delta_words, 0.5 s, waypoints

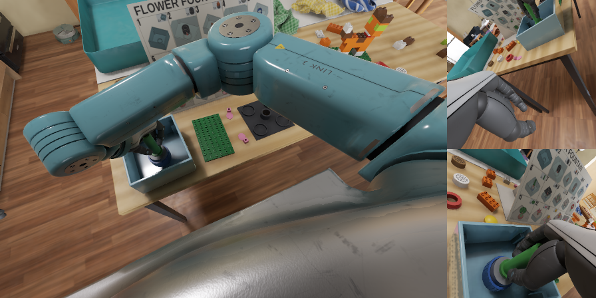R -185 405 218, 0 100 0, 39 0 92, 17, tips 15 30 124, 24 62 125, 6 62 125. L -502 408 30, 0 100 0, -44 0 -90, 10, tips 15 -29 124, 15 -64 126, 7 -43 74. Base. Camera 490, 0 89 46, 100 0 0

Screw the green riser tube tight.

R left 1 down 1 away 1 tipnear 1 ccw 13 open 7t500496500i500503500m500504500 L right 0 open 1t500500500i500500500m500500500 B500500500
